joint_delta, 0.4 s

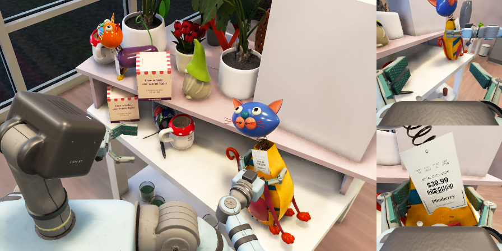R joints -19 46 118 -42 -58 81, 414 -503 229, 78 -62 -5, -62 -78 9, 106. L joints 44 -8 47 79 -84 -89, 500 -88 225, 0 -100 -9, -100 0 -1, 120. Torso joints 387. Camera -345 -208 1101, 73 -4 -68, -3 -100 3

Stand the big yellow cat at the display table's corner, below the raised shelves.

R363643501475397841488 L498501506500499503500
